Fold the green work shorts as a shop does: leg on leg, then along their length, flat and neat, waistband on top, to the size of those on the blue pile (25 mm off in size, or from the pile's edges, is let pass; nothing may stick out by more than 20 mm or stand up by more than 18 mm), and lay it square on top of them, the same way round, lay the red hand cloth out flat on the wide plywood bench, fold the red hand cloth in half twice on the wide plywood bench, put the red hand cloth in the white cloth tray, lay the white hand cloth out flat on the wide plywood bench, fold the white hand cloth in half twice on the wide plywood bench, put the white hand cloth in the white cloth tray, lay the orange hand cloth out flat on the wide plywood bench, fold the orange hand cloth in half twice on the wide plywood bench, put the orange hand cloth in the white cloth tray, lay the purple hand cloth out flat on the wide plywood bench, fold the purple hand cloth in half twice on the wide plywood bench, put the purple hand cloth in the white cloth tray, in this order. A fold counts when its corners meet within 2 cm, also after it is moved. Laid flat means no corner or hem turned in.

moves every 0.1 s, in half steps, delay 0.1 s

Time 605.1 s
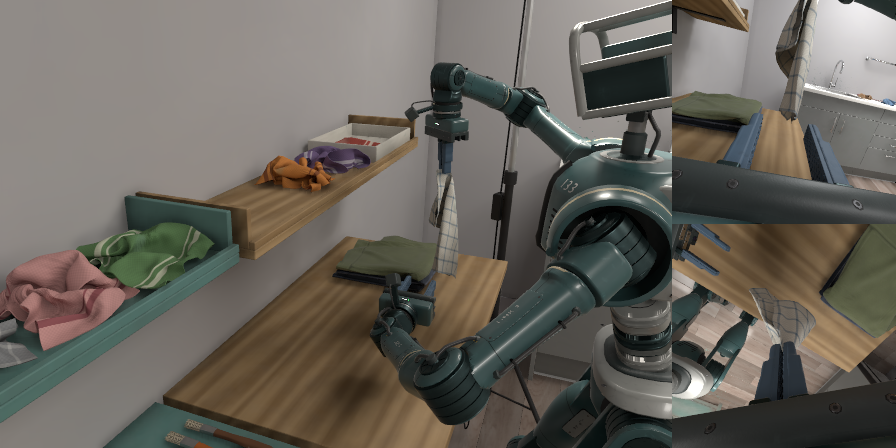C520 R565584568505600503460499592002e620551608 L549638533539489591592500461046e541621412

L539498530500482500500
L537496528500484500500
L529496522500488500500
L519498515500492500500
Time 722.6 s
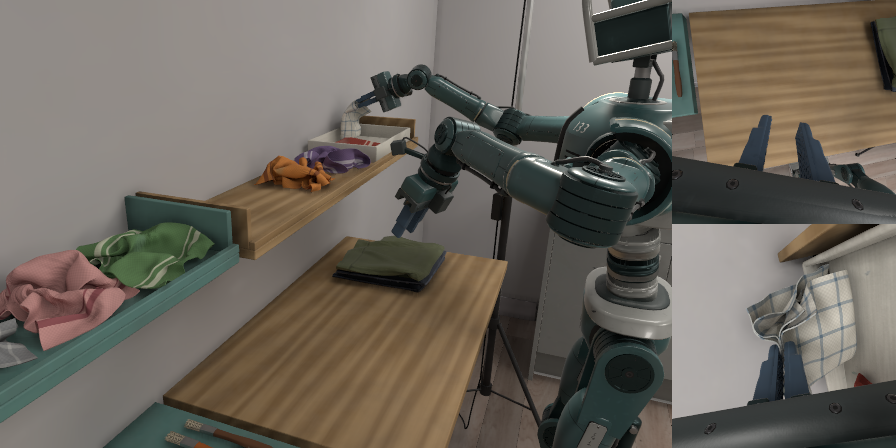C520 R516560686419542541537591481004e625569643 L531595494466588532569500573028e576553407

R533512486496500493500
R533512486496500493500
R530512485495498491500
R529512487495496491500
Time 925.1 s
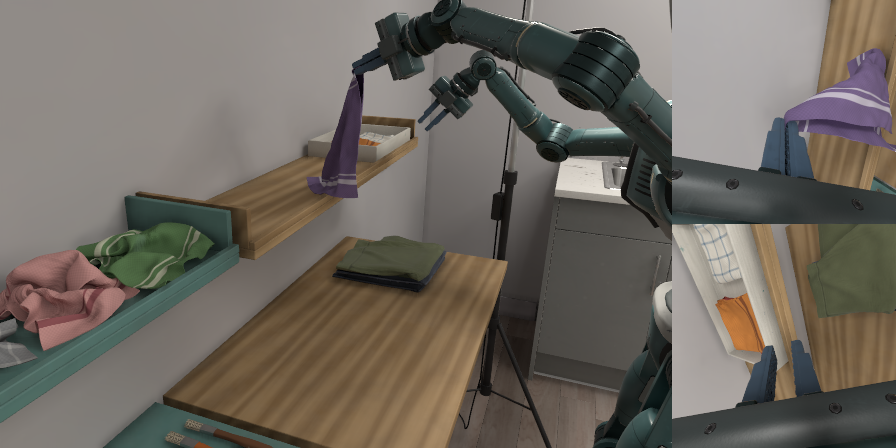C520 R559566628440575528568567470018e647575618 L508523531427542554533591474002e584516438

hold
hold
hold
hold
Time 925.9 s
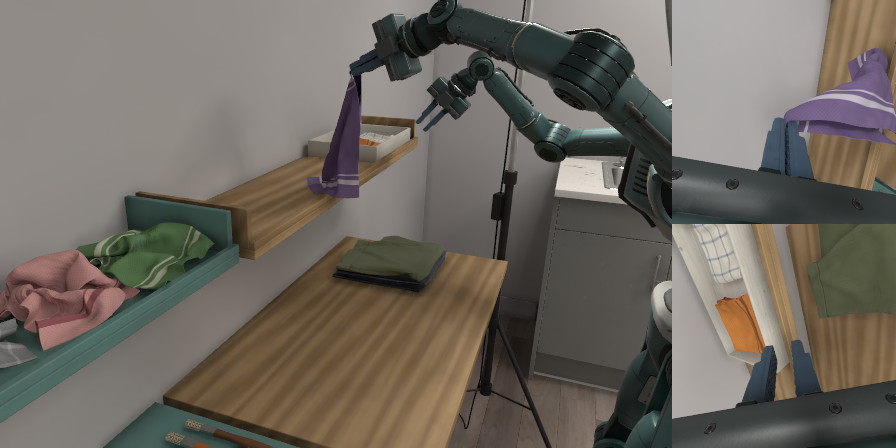C520 R558566628440575528568566469018e647575618 L508523531427542554534591474002e583516438

hold
hold
hold
hold
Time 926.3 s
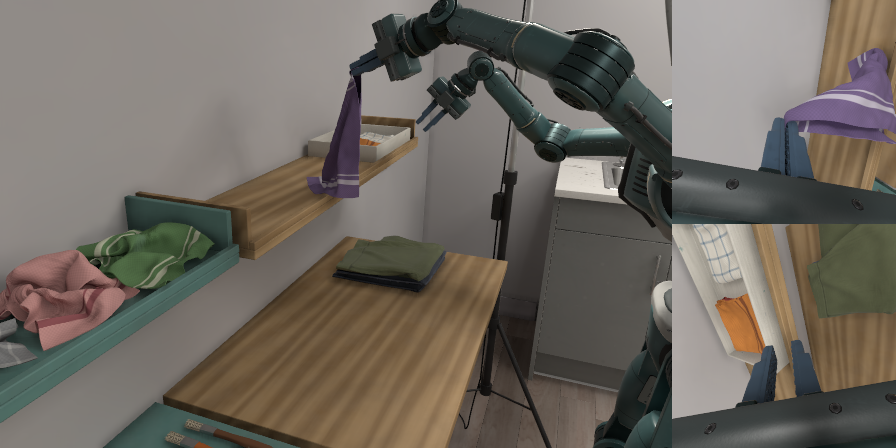C520 R558566628440575528568566469018e647575618 L507523531427542554534591474002e583516438

hold
hold
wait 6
R499500490504496502500
R495502477508492503500
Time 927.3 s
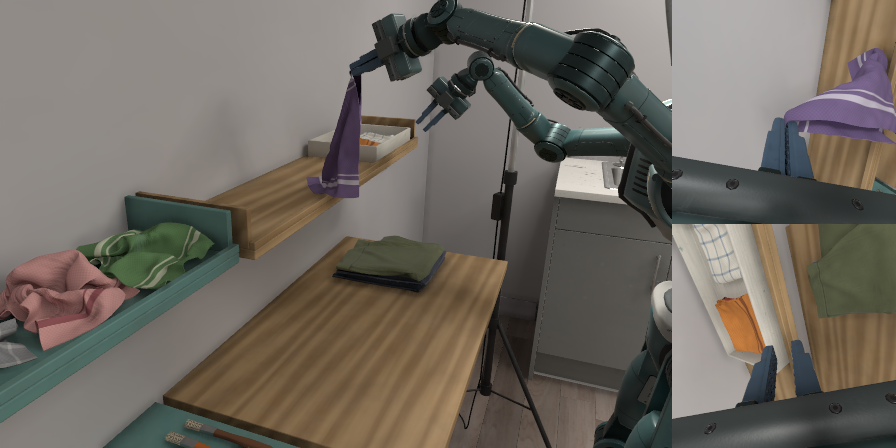C520 R558566628440575528568566469018e647575618 L507523531427542554534591474002e583516438

R491504462513488505500
R488506446517482506503
R486508439521480508500
R487508436522478509500
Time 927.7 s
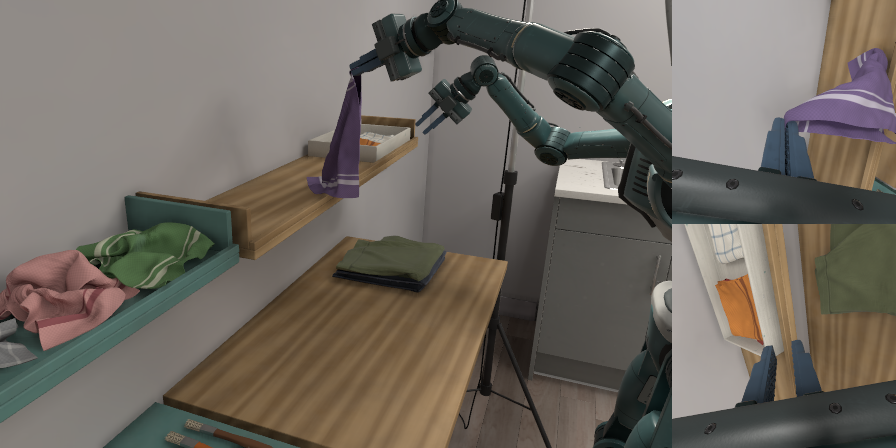C520 R556567620435570529568571483021e647578618 L507523531427542554534591474002e583516438

R485508434522478509500
R485508437522478509500
R485510437524478508500
R486508439525480506503
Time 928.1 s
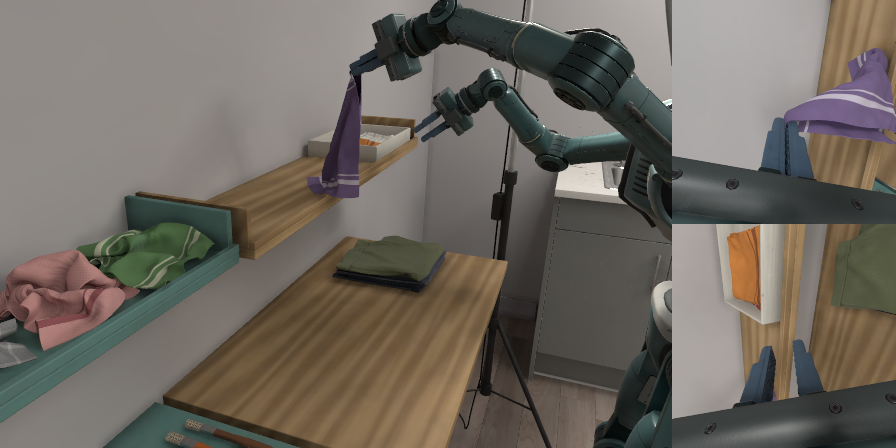C520 R553569606425560529564577507021e647582616 L507523531427542554534591474002e583516438

R486508439525482506500
R488510440527484505500
R489512442527484505500
R488512443527484505500
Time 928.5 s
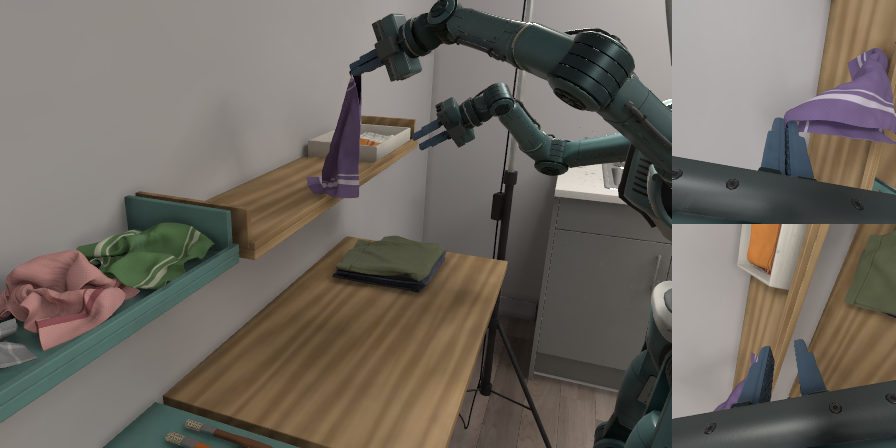C520 R550571592419551529558575531024e645584614 L507523531427542554534591474002e583516438

R489512444528484507500
R488512443528484507503
R488512443527484505500
R488512443527482505500
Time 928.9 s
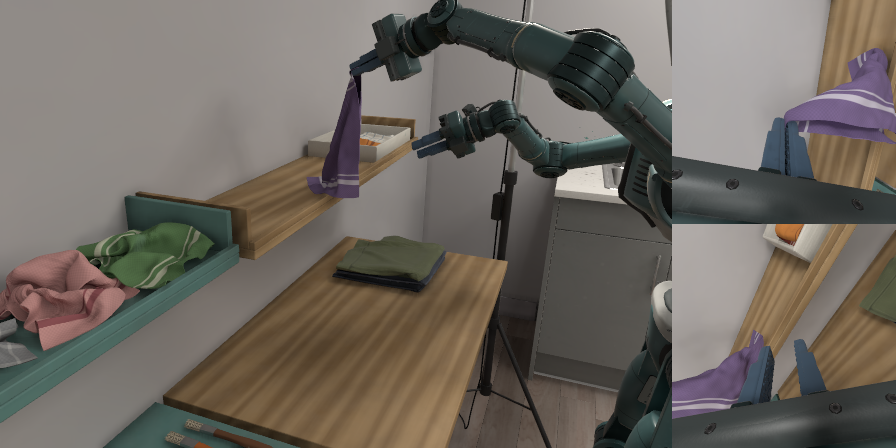C520 R548574579413541528550569553025e643586611 L507523531427542554534591474002e583516438

R488512443528482507500
R486512444528484507500
R485512443527484505500
R484512441527484505500
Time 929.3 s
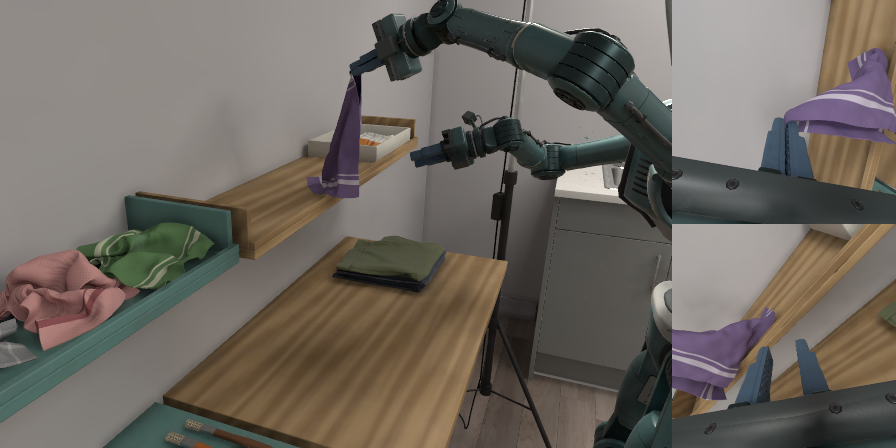C520 R545577567408531524539557573027e640586608 L508523531427542554534591474002e583516438

R482512443528486507500
R482512443529490508503
R484514441531490507500
R482514440531490507500
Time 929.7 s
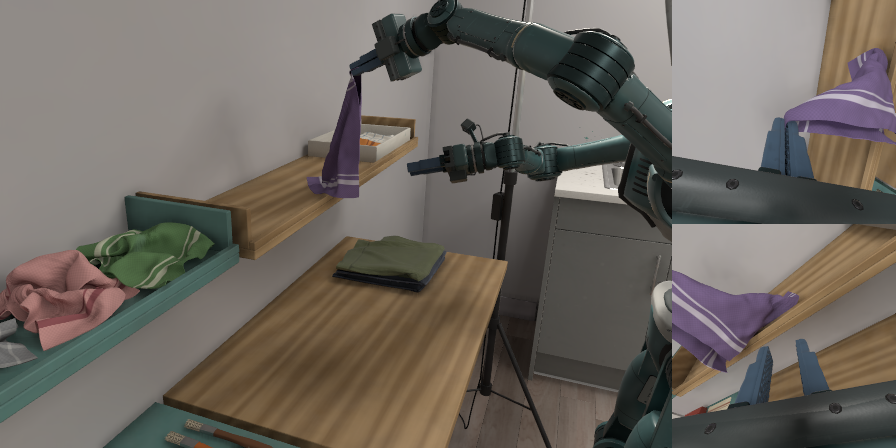C520 R541579554405522521528541587030e635586602 L507523531427542554534591474002e583516438

R481512441529490508500
R479512440529490508500
R477512437531490507500
R472510435528492507500
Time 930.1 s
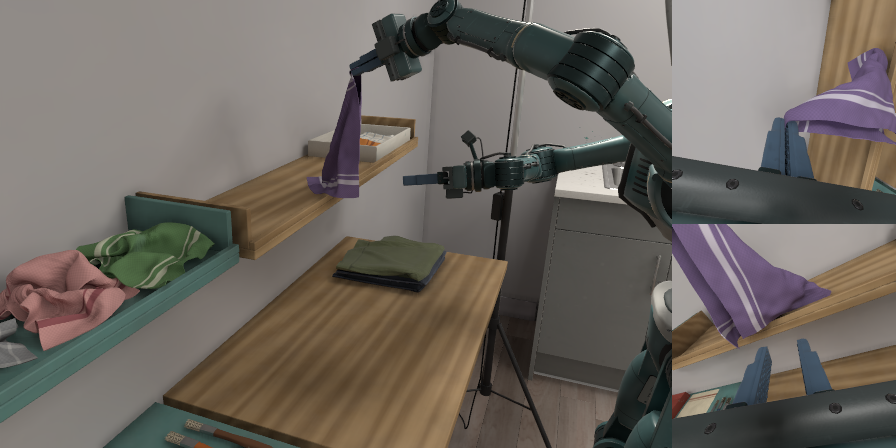C520 R537582541402512517519521596030e629585594 L507523531427542554534591474002e583516438

R464508435524494505500
R461506438517494503500
R468504451511496503500
R477502470507498502500
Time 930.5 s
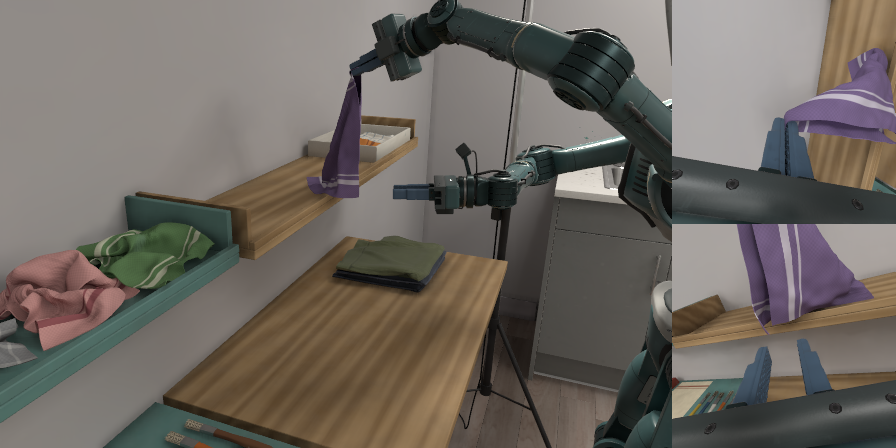C520 R529584526401505514514503599030e623583582 L507523531427542554534591474002e583516438

R491502487
R497500497
hold
hold
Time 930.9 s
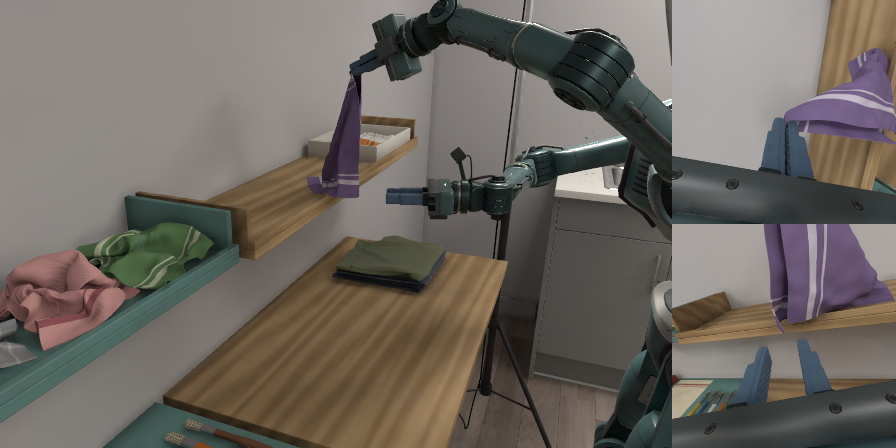C520 R526584522401503513513500599030e621583578 L508523531427542554534591474002e583516438

hold
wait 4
R499500501479500504500
R496500501453502506500
R494502503429504509500
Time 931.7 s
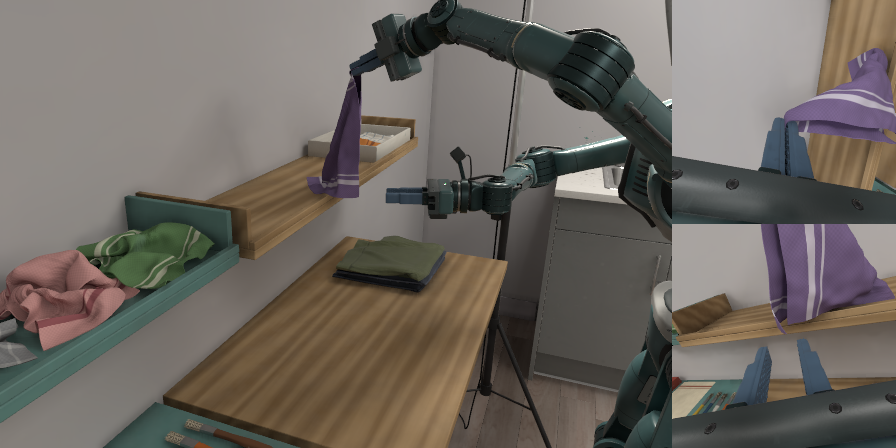C520 R526584522401503513513507599030e622584578 L507523531427542554534591474002e583516438

R493502501410504513500
R493502501401504514500
R493500501398504514500
R493500501398504514500
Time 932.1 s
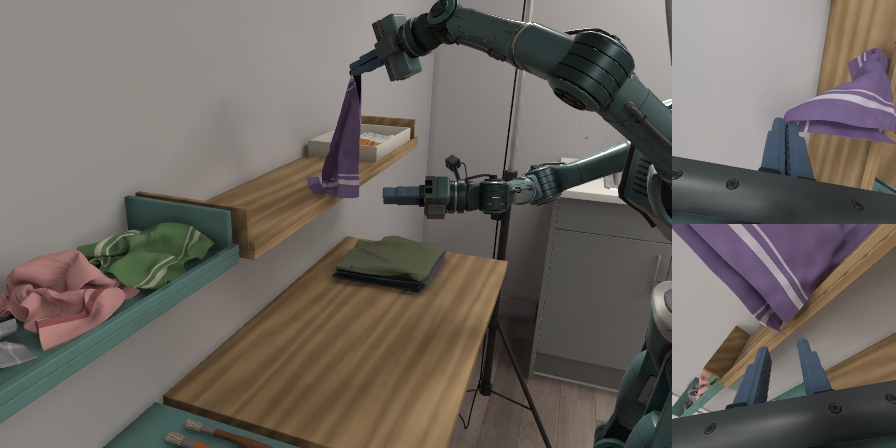C520 R524584523401504513512566574030e625594573 L507523531427542554534591474002e583516438

R492500500401504514500
R493502501399506515500e520536460
R493502501399506515500
R493502501401504514500
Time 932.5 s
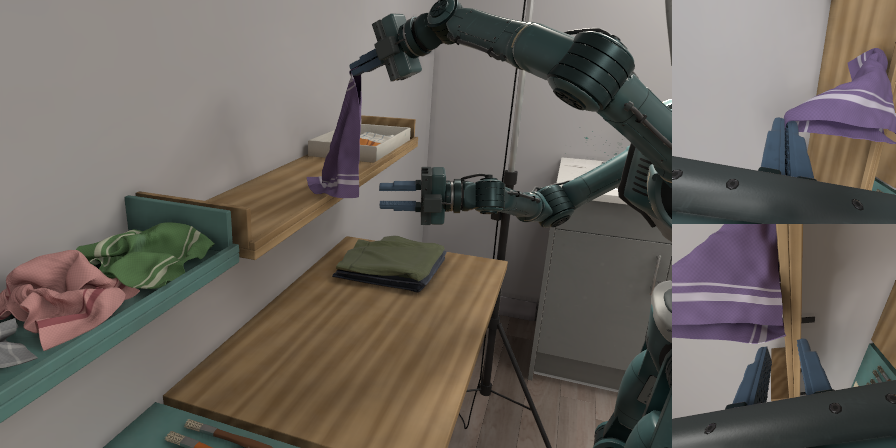C520 R522584523401503513504600506030e630604564 L507523531427542554534591474002e583516438

R493502501399504512500e509516475
R493500501398504514500e497500494
R493500501399504515500e494494500
R493500501398504514500e493490504
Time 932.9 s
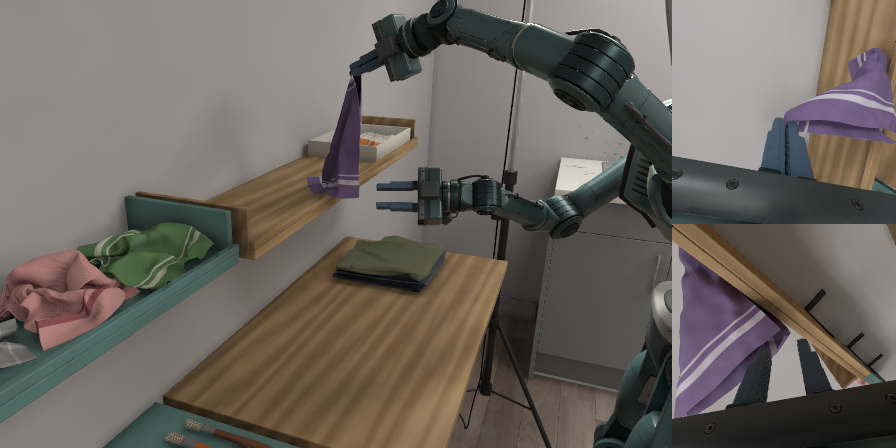C520 R521585523401504513494575434030e632608558 L507523531427542554534591474002e583516438

R492500500402504512500e493490504
R493500501419504510500e494494500
R496500501442502508500e499498499
R499500501469502505500
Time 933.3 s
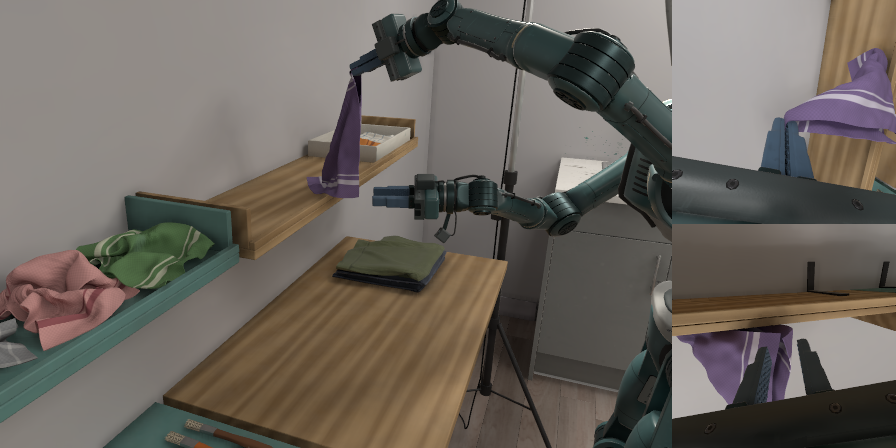C520 R519585523401504513488514402030e631606559 L507523531427542554534591474002e583516438

R500500500
hold
hold
hold
hold
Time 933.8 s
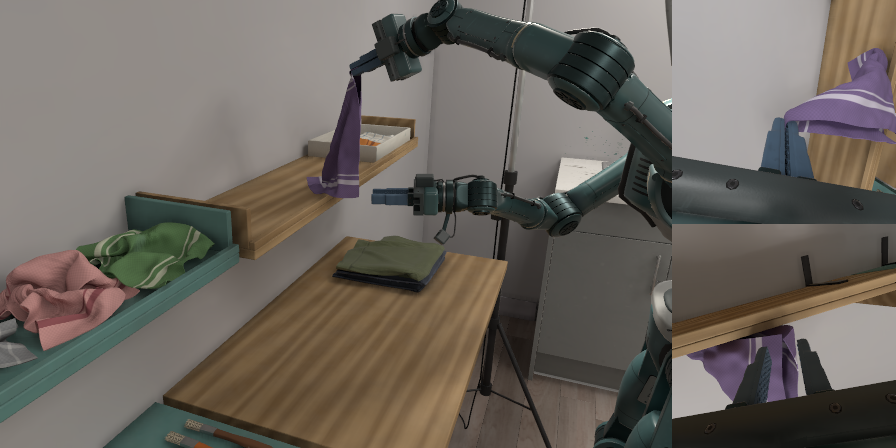C520 R519585524401503513487500401030e631606558 L507523531427542554534591474002e583516438

R500498497
hold
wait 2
R494498500
R487494498
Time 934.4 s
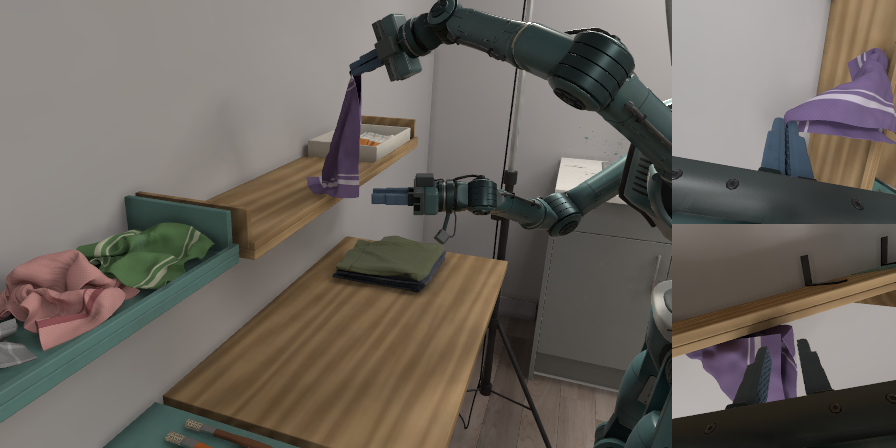C520 R519584523401503513487500401030e631606558 L507523531427542554534591474002e583516438

R479492498e481474506
R473492501500500500495e476464512
R469496505e479466504
R470498503500498500496e485476492
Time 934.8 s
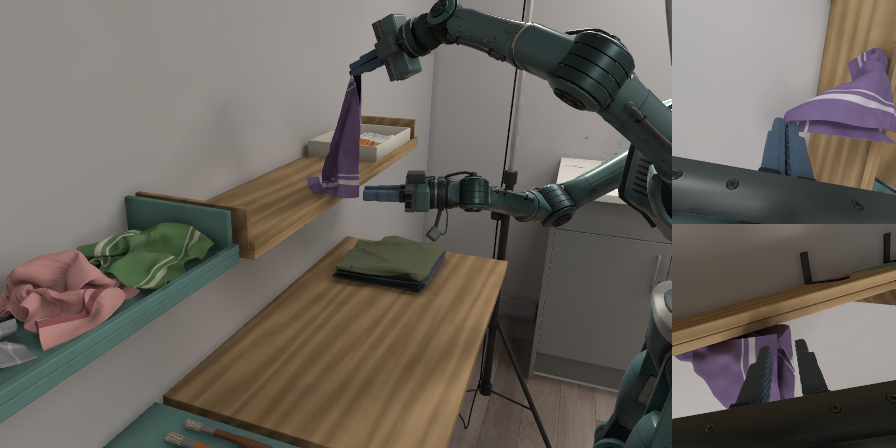C520 R513583523401503513487500401025e627601559 L507523531427542554534591474002e583516438

R477500502e490484490
R484500501e492488491
R492500500
hold
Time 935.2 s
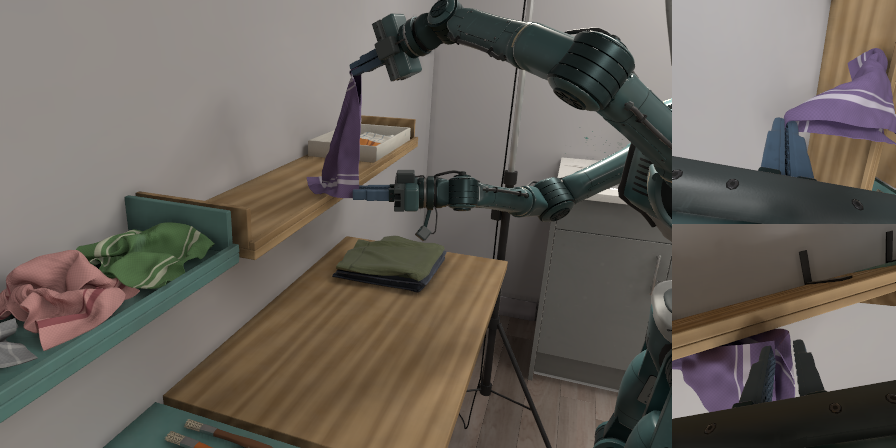C520 R509583524401503513487500401022e625597557 L508523531427542554534591474002e583516438

hold
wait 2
R499500501500500500489
hold
R500500500
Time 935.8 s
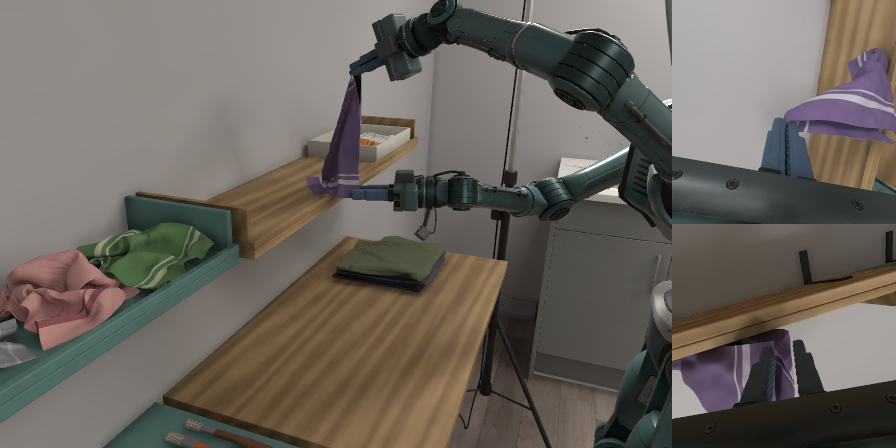C520 R508583524401503513487500401017e625597557 L507523531427542554534591474002e583516438

hold
R500500500500500500495
R500500500500500500495
hold
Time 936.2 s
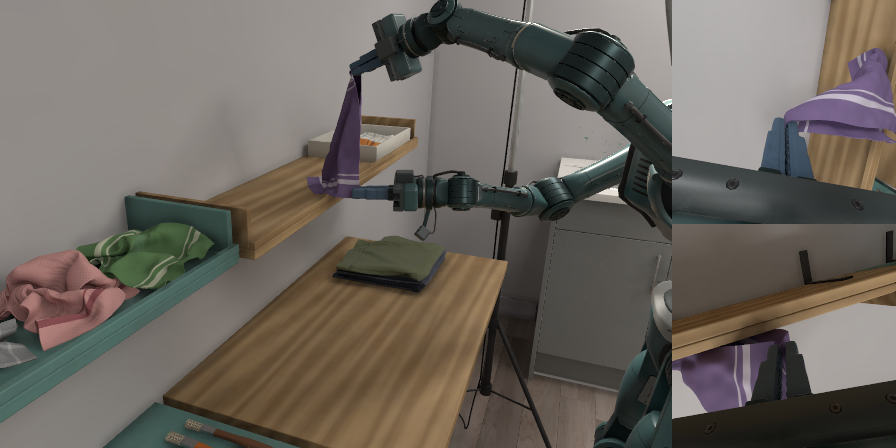C520 R508583524401503513487500401002e625597557 L507523531427542554534591474002e583516438

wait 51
R504500502501500499500 L500500500502498496500
R508500503506500497500 L501502499503498492500
R512502507510500496500 L502506496505496482500
R518500510513500493500 L502508493508494473500
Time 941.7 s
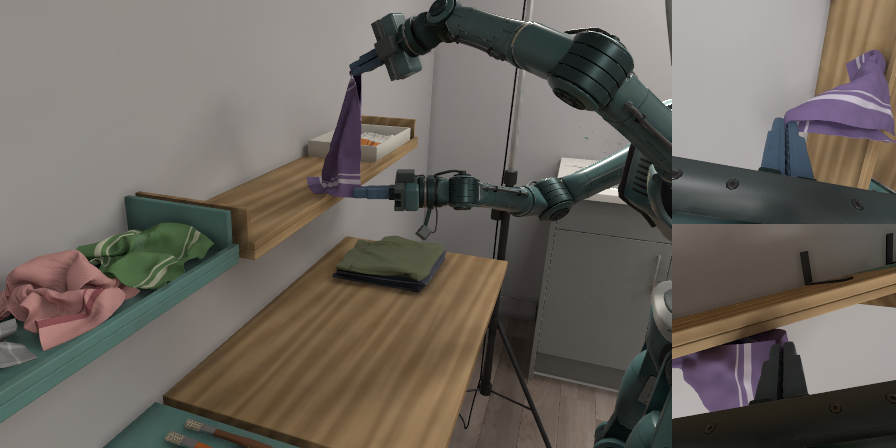C520 R509583524401504513487502401002e625597558 L508523531428544554537590476002e583516438

R521500513514498492500 L503510494509492472500
R522502515517498492500 L504510493508492471500
R522502515517498492500 L504510493510492469500
R522502515517498492500 L504512493510492469500
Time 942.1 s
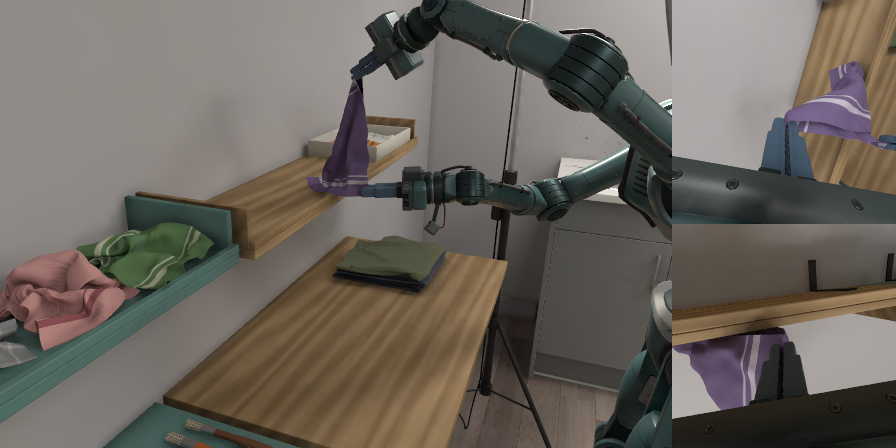C520 R514583527401508513489514402002e626599563 L508525530436555553556581483002e582517440

R522502518517500492500 L504514493510492469500
R521500519516500493500 L506512495510492469500
R521500519516498493500 L506512495510490469500
R519500520517498492500 L506512492508490471500
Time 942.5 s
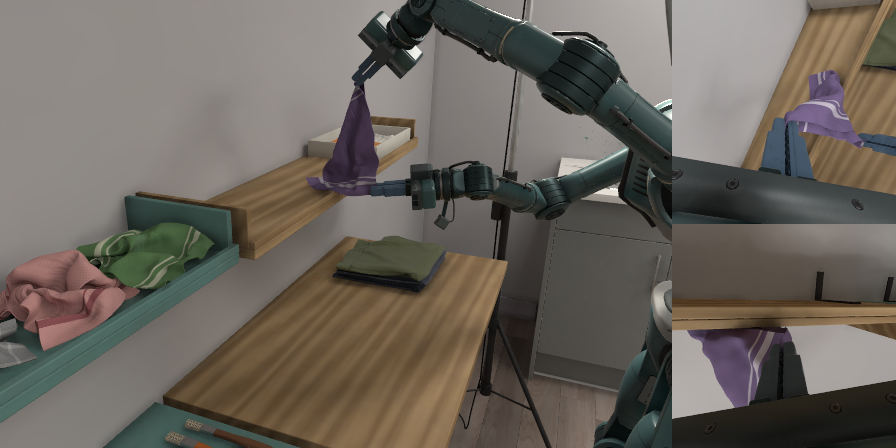C520 R519583531402512513491527404002e628600569 L509528528447565554574567493002e581518442

R521500522519496491500e502490537 L506514492509488472500
R521500522519496488500 L504514493508484473500
R522498526520496487500 L503516492508482473500
R523498525522496488500 L506516492508482473500
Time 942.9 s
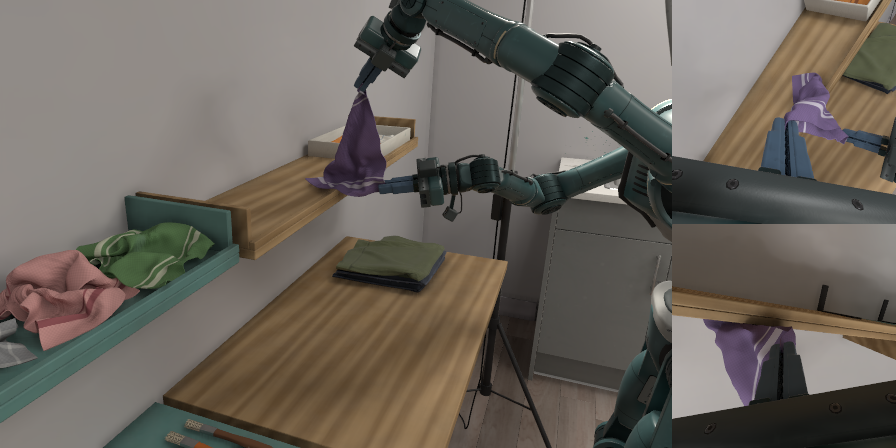C520 R524583535402517513495541409002e629599577 L511531526456572554587549505002e580519444

R523496528522496488500 L506518492508482473500
R522494529520496487500 L507520493508482473500
R522494529520496487500 L506520492508482473500
R522494529522496488500 L507520490508482473500
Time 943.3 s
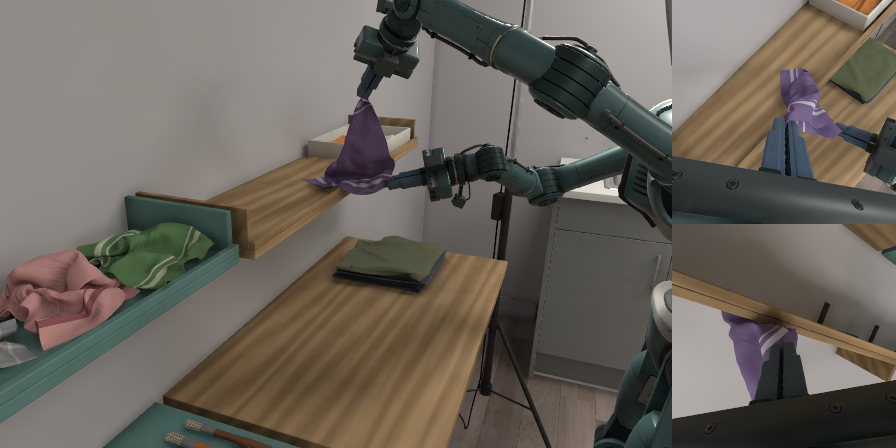C520 R529583541404525513503555417002e630596585 L512535525464577553593530520002e580520445

R519494529522496488500 L507518493508482473500
R517494527522496488500 L507518493508482473500
R516492526520496487500 L507518496508482473500
R516494526517494486500e503472530 L506518495508480473500
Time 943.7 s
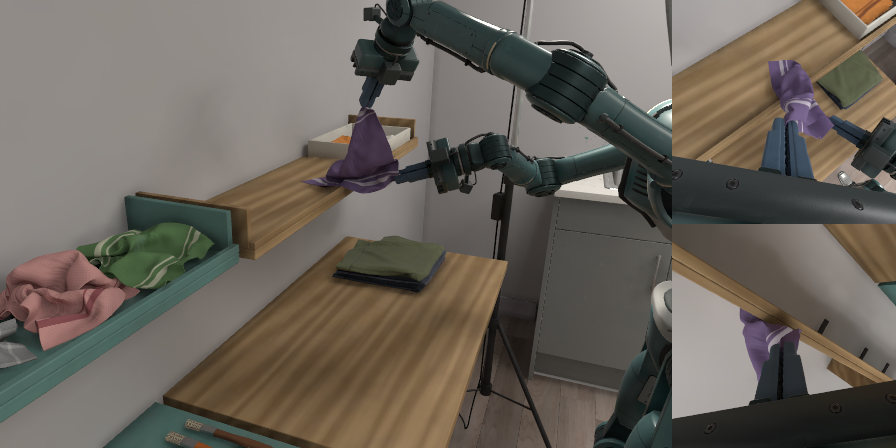C520 R533581548406531515511568427002e631592592 L514539523473580554593509535002e579522445

R515492525515494489500 L506518495509480475500
R513492523515496489500 L506516495512480478500
R512490522512496489500 L507516496512480478500
R512488522512494489500 L506516495511480476500e503500486
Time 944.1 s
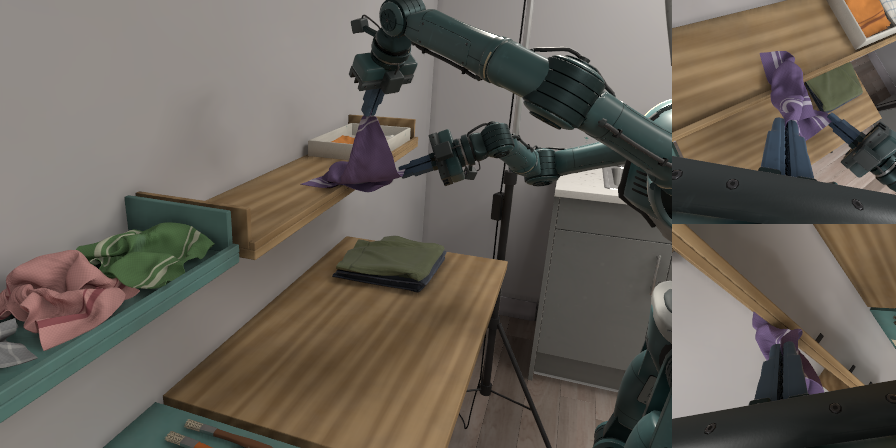C520 R537580553409538516520575437002e632587597 L515543522480580556587488548002e578524443

R513490523512494489500 L506518497511478476500e502502484
R515488522512494489500 L506516497512478478500
R513488520512494489500 L507518496511480479500
R511488520513496491500 L504516496512480478500
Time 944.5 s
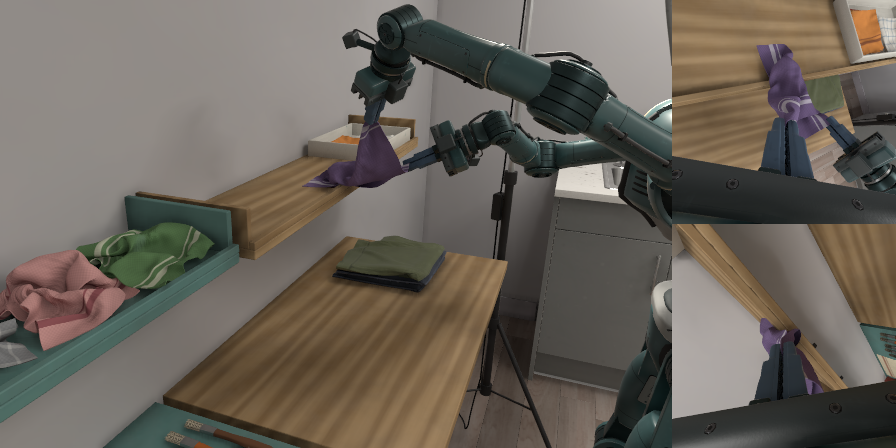C520 R540577558412544516529578445002e633582602 L516547521484578560574469560002e578525439

R511488520513496491500 L506516497511480476500
R511488517512494489500 L506516497511480476500
R508486517512494489500 L506514497512478478500
R508488517512496489500 L504514496512478478500
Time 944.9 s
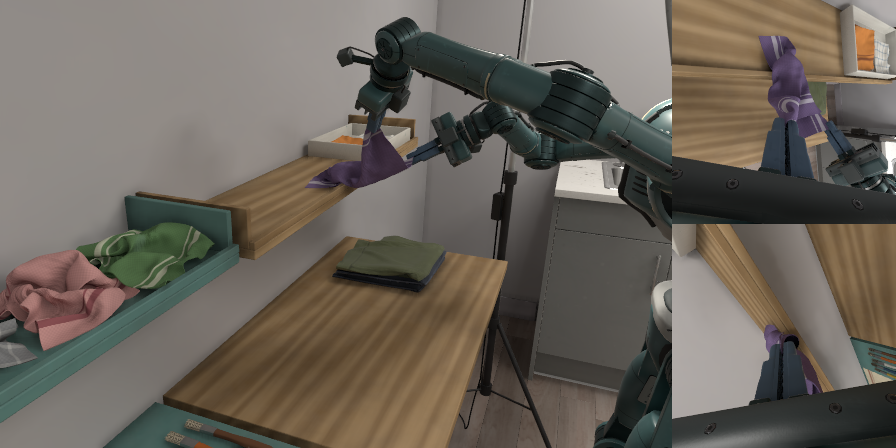C520 R542575562415549517538580454002e634578605 L518550521488576564557452567002e577528436

R508488514512496489500 L504514496511480476500
R507488513512494489500 L504514499511482476500
R507488513507494490500 L504512499509482475500
R507488513506496492500 L506512497509482475500
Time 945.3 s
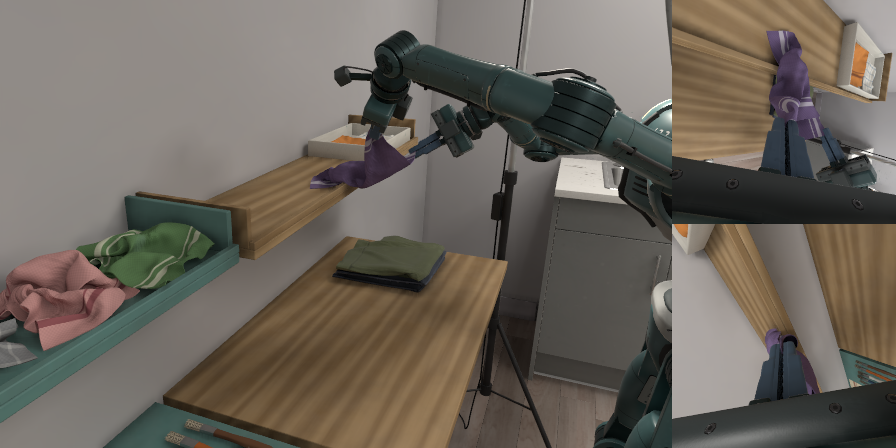C520 R544572566418555518546581463002e634573607 L519553520490572569536438569002e577530432

R507488513506496492500 L506510497509482475500
R507488510505496490500 L504510499511484473500
R505488509505496490500 L504512499509484472500
R504488510506496492500 L504512499509484472500
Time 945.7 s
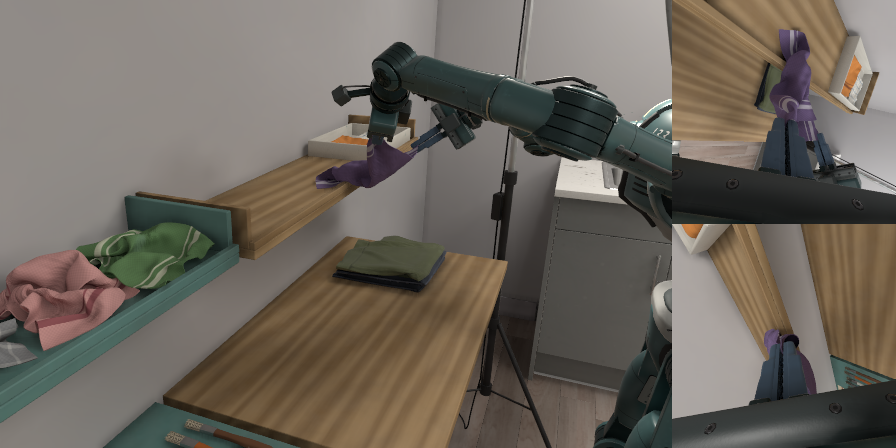C520 R545569568422560518553579468002e634569608 L520556520495568573514428568002e577532430

R504490510506496492500 L504510499509484475500
R504488510504494493500 L504508499509482475500
R505488509503494492500 L504510499508482473500
R505488509505496490500 L504510499509484472500
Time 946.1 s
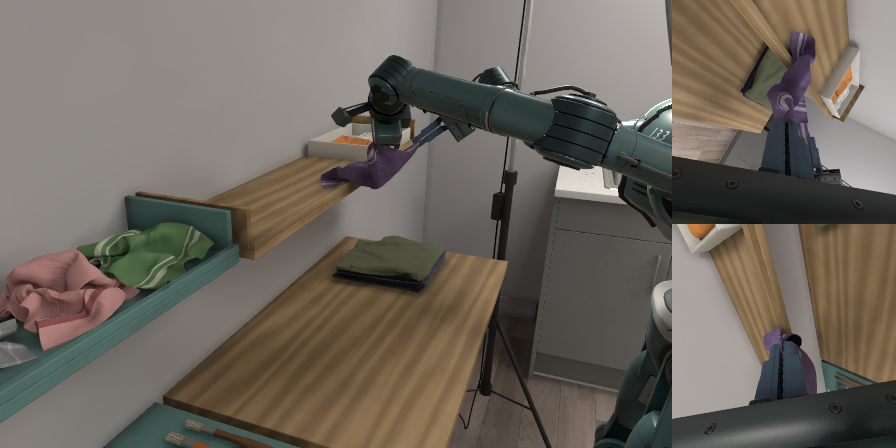C520 R546567571425564518559576473002e634566608 L521558519498563578489423563002e577535427

R504486507506496492500 L503510497511484473500
R503488506506496492500 L503508497509484475500
R501488504506496492500 L504506499509484475500
R500488506504496493500 L503506500508484476500
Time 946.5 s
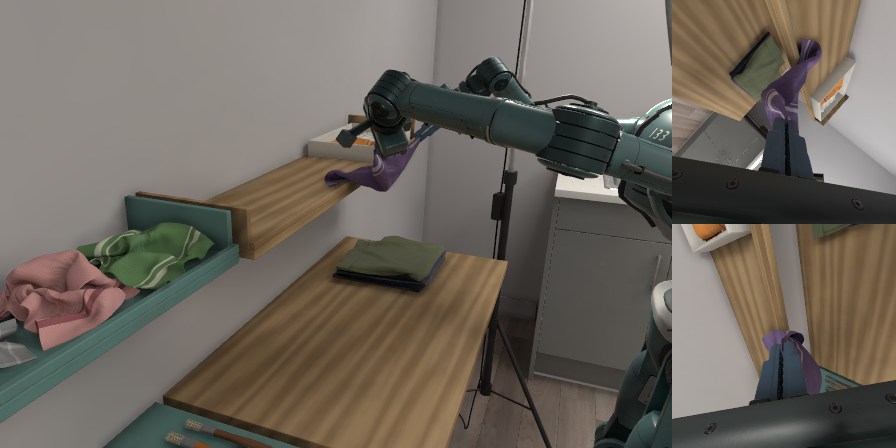C520 R547564572429568518565573478002e634562608 L522560519501557582466423554002e577537425

R501492504503496494500 L503506500508488482500
R500496503502498496500 L501504501505492490500
L500500500502496496500
L500500500500500497500
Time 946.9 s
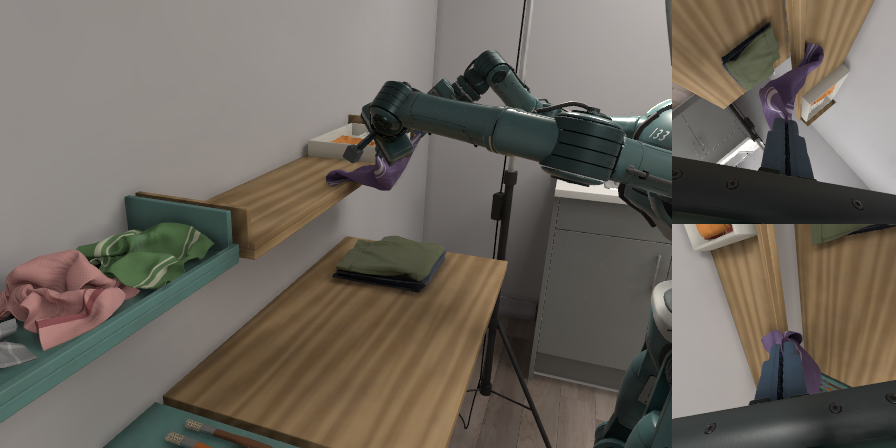C520 R547562573432571518568571482002e633560607 L522562519500553585451426546002e578539423

hold
L500500500
hold
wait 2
L497500500
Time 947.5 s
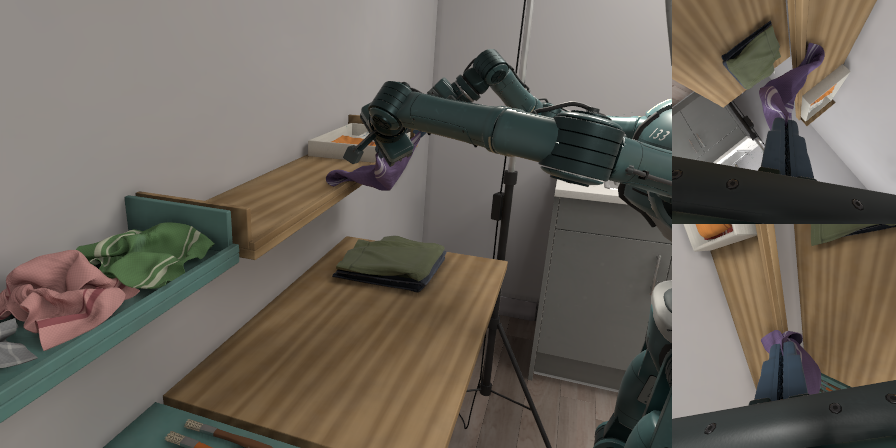C520 R547562573432571518569571482002e633560607 L522562519501553585450427546002e578539423

hold
hold
hold
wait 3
R500506500e501502501 L500506500e503500500
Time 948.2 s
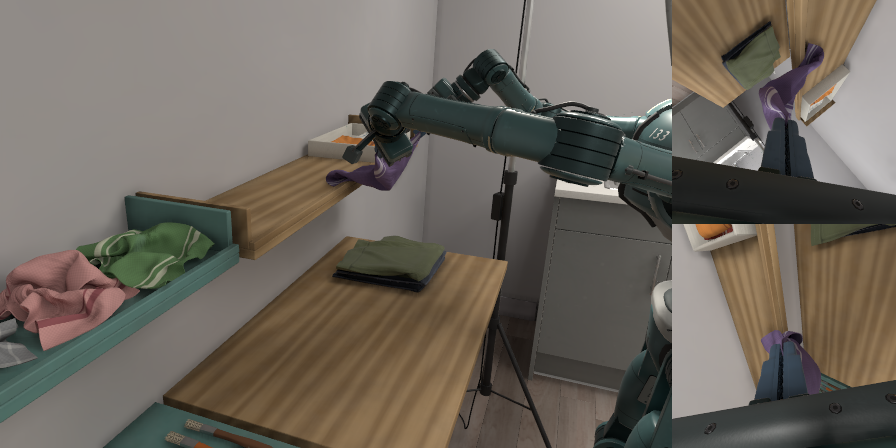C520 R547562573432571518569570482002e633560607 L522562519501553585450427546002e577539423

R500520500e501516501 L500520500e503512500
R500532500e501532501 L500532500e501530499
R500544500e501540501 L500544500e500540497
R500546500e503542503 L500546500e500540497
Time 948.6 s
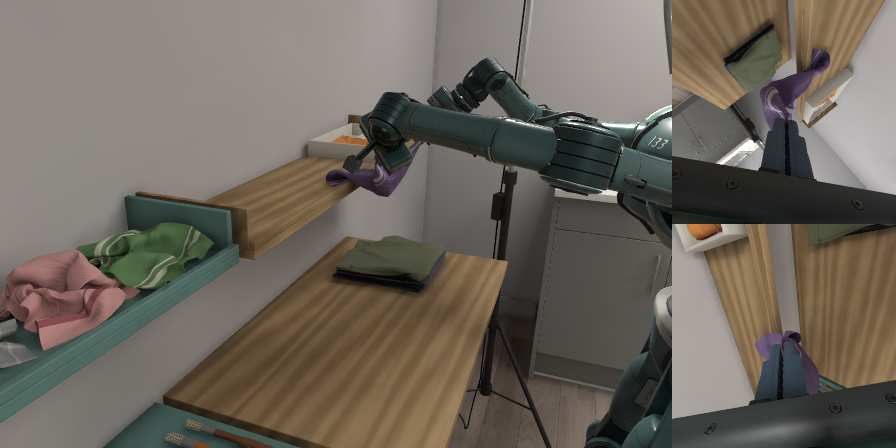C520 R547568573432571518569570482002e633564607 L522567519501553585450427546002e578542423

R500538500e501538501 L500538500e500538500
R500538500e500538500 L500538500e500538500
R500536500e500536500 L500536500e500536500
R500534500e500534500 L500534500e500536500
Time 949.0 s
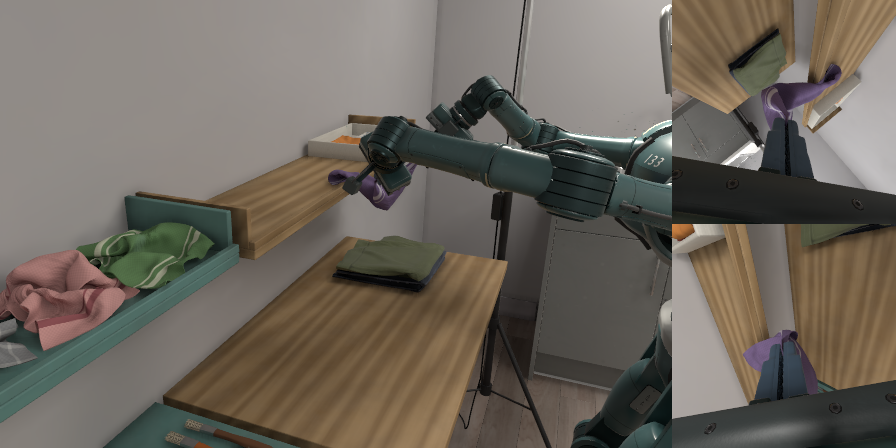C520 R547577573432571518569570482002e634573608 L522576519501553585450427546002e578551423

R500536500e500536500 L500536500e500538500
R500540500e500540500 L500540500e500538500
R500536500e500538500 L500536500e500536500
R500534500e500536500 L500534500e500536500
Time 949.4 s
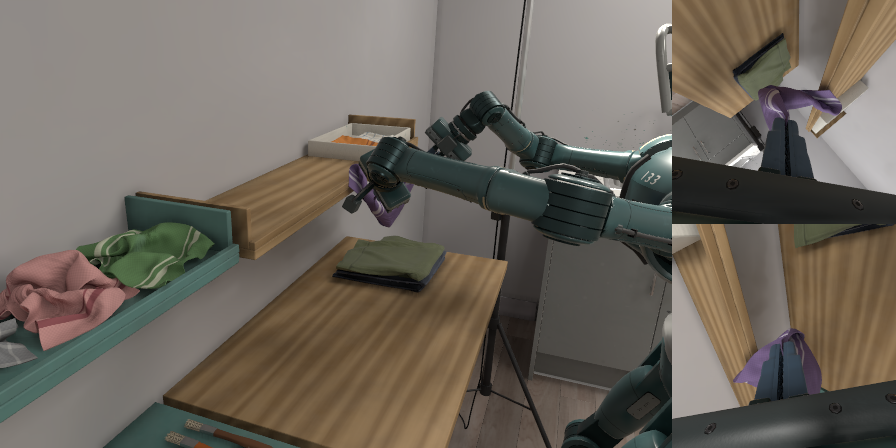C520 R547585573432571518569570482002e634581608 L522585519501553585450427546002e578559423

R500534500e500534500 L499534499e500536500
R500536500e500536500 L499538499e500536500
R500536500e500536500 L500536500e500536500
R500536500e500536500 L501534501e500536500
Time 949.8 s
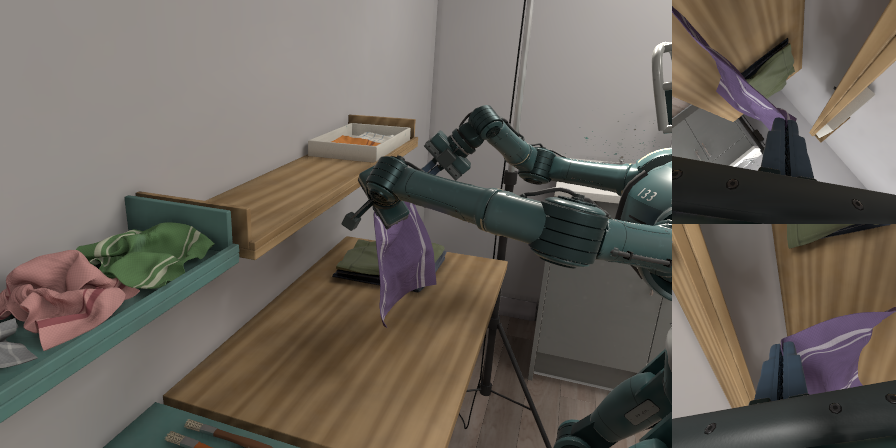C520 R547593573432571518569570482002e634589608 L522593519501553585450427546002e578567423

R500530500e500534500 L500530500e500534500
R500522500e499526499 L500522500e501528501
Re499514499 L500512500e501518501
hold
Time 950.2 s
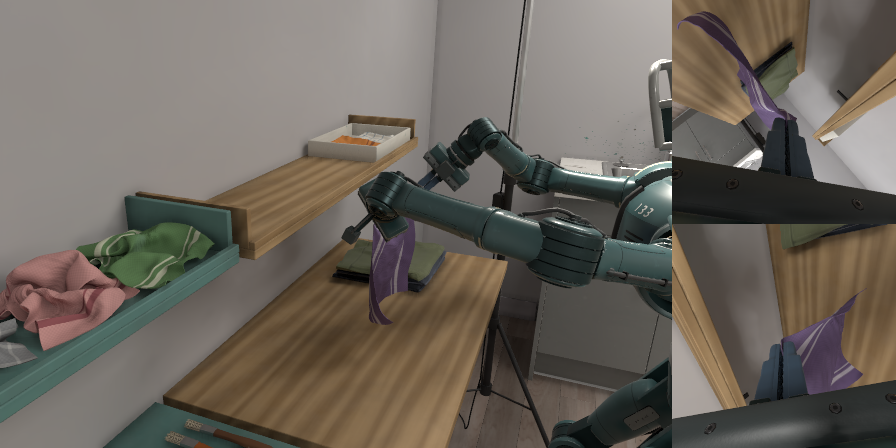C520 R547599573432571518569570482002e633596608 L522599519501553585450427546002e578574423

hold
hold
hold
hold
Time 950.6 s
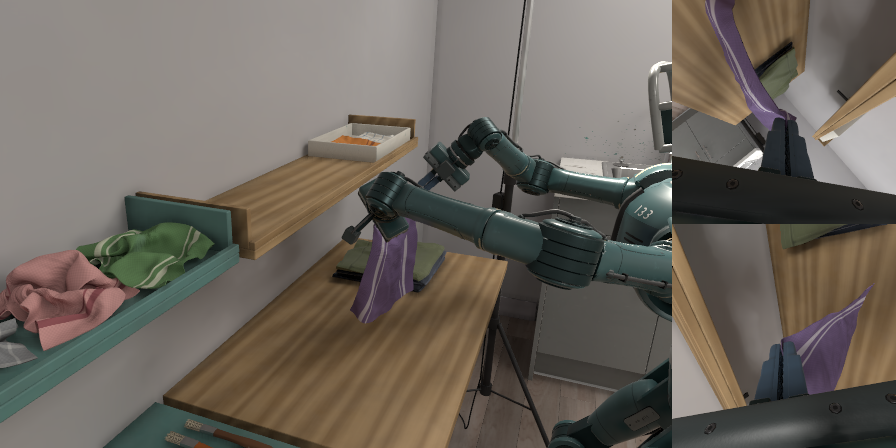C520 R547599573432571518569571482002e633596607 L522599519501553585450427546002e578575423

hold
hold
hold
hold
